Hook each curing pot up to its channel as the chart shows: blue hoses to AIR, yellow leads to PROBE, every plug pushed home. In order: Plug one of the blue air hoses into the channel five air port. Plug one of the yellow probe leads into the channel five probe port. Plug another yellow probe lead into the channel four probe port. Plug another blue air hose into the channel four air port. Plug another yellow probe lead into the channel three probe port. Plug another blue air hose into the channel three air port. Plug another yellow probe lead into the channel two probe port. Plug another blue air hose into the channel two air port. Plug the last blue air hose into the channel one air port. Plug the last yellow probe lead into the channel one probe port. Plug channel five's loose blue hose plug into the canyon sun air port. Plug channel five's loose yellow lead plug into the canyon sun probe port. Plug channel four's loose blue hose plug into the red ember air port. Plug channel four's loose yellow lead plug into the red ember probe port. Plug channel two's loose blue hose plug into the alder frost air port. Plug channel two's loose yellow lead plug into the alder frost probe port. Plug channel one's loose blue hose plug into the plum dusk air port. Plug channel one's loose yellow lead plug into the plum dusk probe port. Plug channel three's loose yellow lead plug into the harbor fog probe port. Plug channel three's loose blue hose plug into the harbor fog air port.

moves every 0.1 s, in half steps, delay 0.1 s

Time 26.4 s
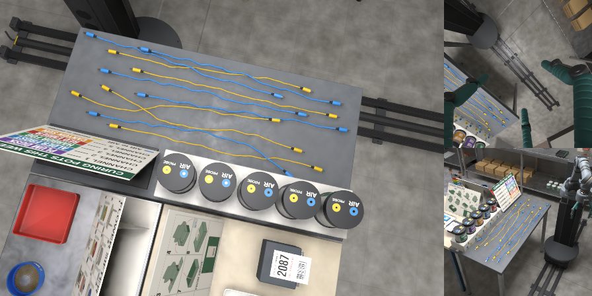C578 R538659486501600500519500598128e480584472

hold
B501500498
B503500493
B506500486
B509500479
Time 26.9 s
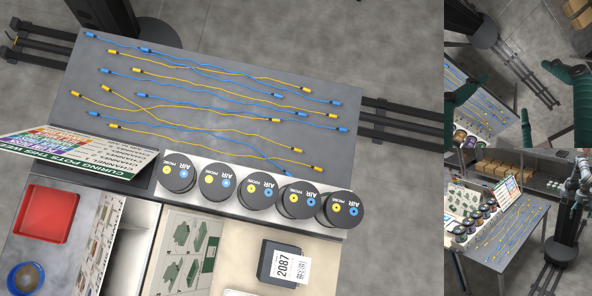C578 R539659483501600500521500598128e482584470

B513500473
B516500466
B520501459
B523502453
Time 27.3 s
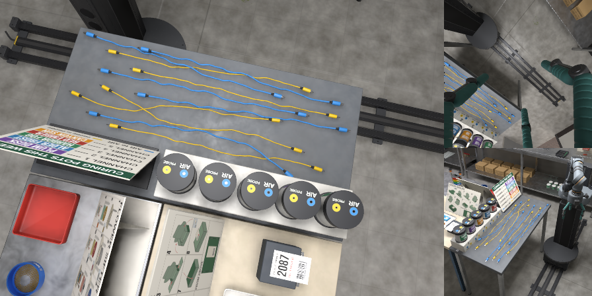C578 R547659467501600500531500595128e488584460

B526503448
B530504443
B533506437
B536509433
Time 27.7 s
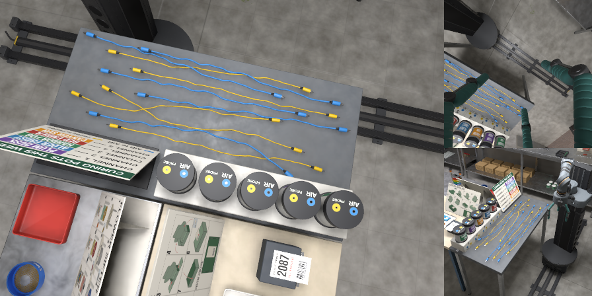C578 R557659441501600500547500589128e498584444

B539511429
B541514425
B542517422
B544520420
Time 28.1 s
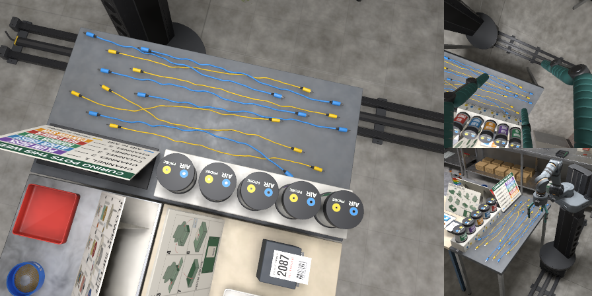C578 R567659407501600500565500576128e510584423

B544524418
B543528416
B542531415
B541533415
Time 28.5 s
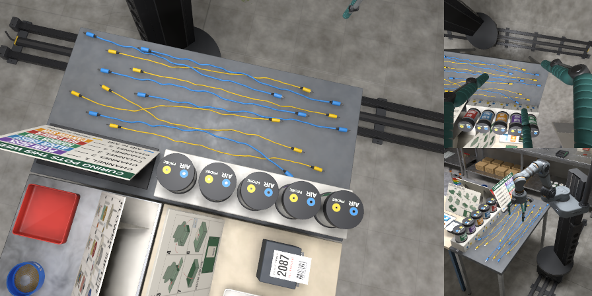C578 R571659372501600500582500557128e520584401

B539536415
B535538416
B532539418
B528539420
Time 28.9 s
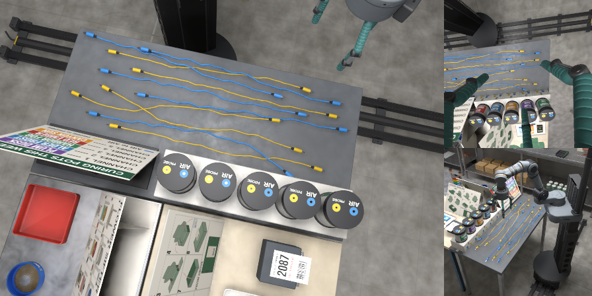C578 R568659342500600500594500535128e526584383

B524539422
B521537425
B518536429
B513534433
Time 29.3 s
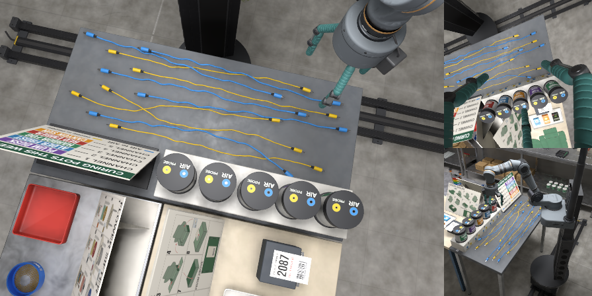C578 R560659321500600500599500513128e528584371

B510532438
B509528443
B507525448
B504522454
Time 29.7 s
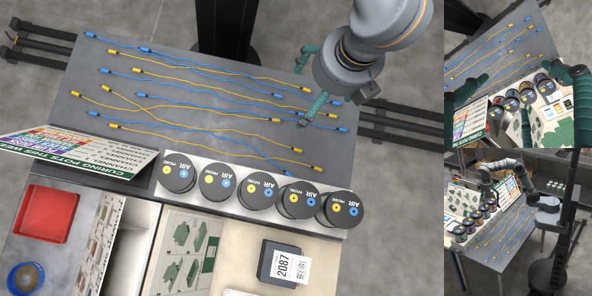C578 R550659309500600500600500495128e527584364

B503520460
B502516466
B501513473
B501509480
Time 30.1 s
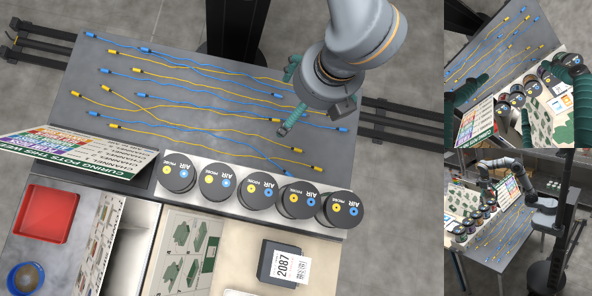C578 R542659305500600500599500485128e526584362

B501506487
B500503493
hold
hold
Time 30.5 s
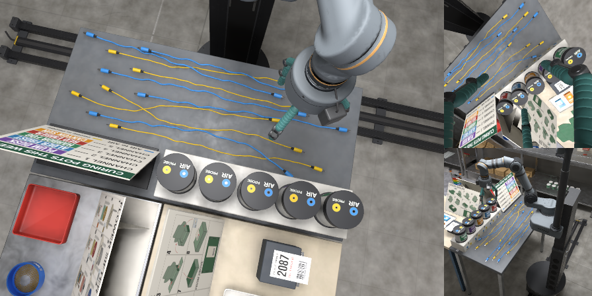C578 R540659304500600500598500482128e525584361

hold
hold
R500498500
R500488500e500488500
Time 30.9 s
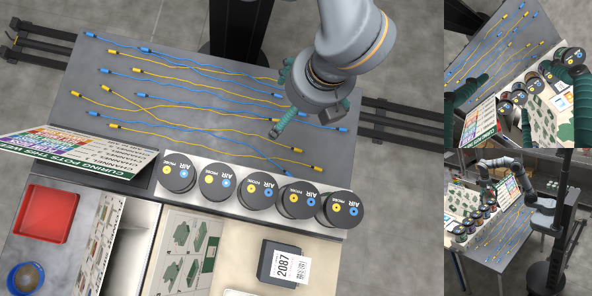C578 R540659304500600500598500482128e525584361

R500470500e500470500
R500456500e500458500
R500450500e500456500
R500450500e500458500
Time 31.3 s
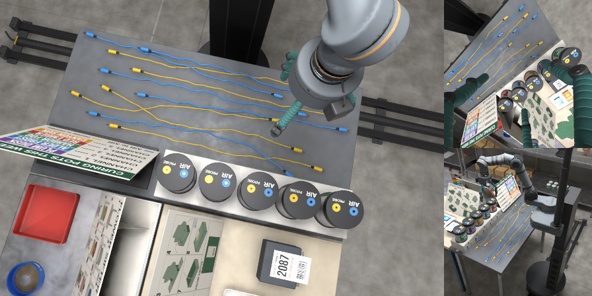C578 R540650304500600499598500482128e525576361

R500454500e500458500
R500464500e500458500
R500480500e500466500
hold
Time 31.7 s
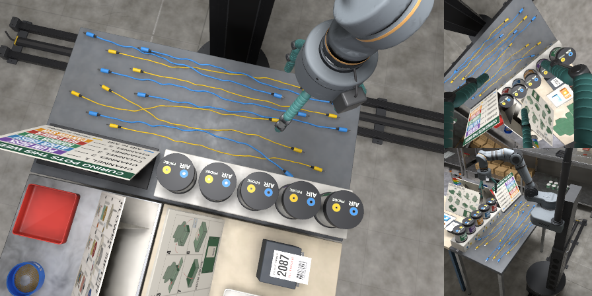C578 R540643304500600499598500482128e525568361

hold
hold
hold
R499498502500500500460
R501496511500500500460
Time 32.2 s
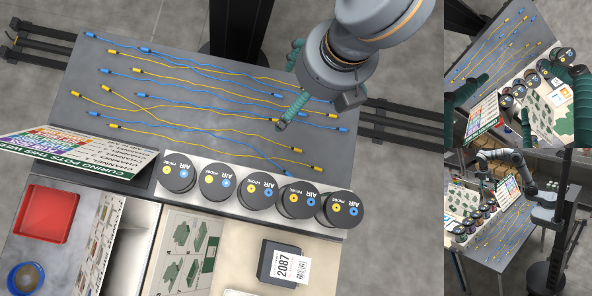C578 R540643304500600499598500482128e525567361

R504494522500500500460
R510488541500500500460
R515482561500500500460
R517476581500500500460
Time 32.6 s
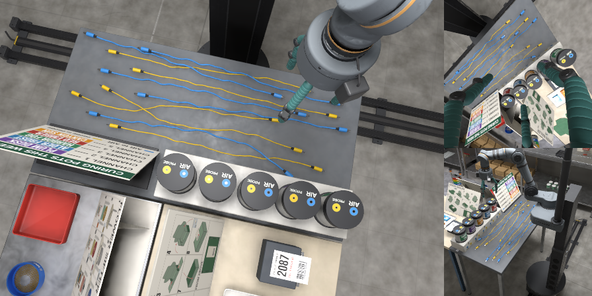C578 R542641310500600499598500482104e524564369

R518474591502500501460
R519474596502500501460
R519474594502500501460
R518476583502500501460
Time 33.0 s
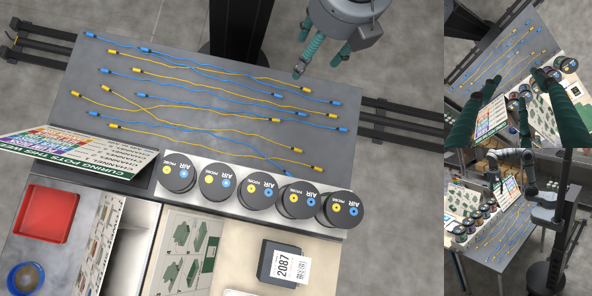C578 R546635330500600498598499482068e521561387

R514480569504500501466
R510486549
R505492531
hold
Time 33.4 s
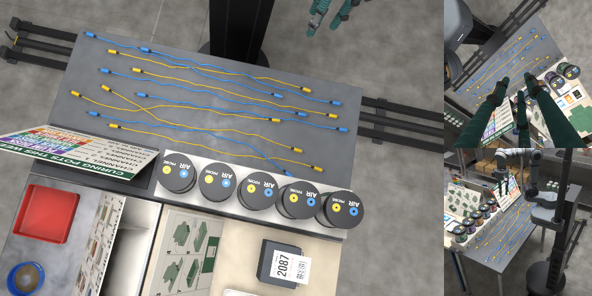C578 R549632343500600499598500482032e519562395

R501500504
hold
hold
hold
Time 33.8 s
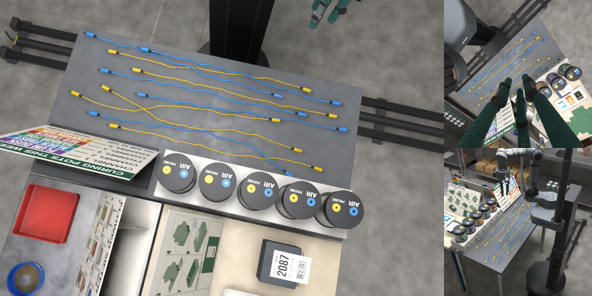C578 R549631344500600500598500482030e519562395

R501502498
R500508492499502504500
R500518485500504506500
R500530479499506510500
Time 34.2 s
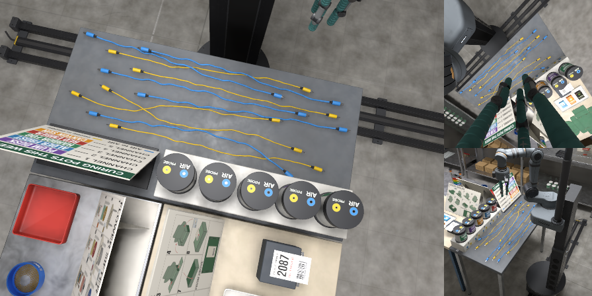C578 R549633343498600500598502481030e521562393

R499540475498508514500e538500478
R498550472499510516500e549500475
R501558469499510518500e556500469
R501566469497508522500e561502464
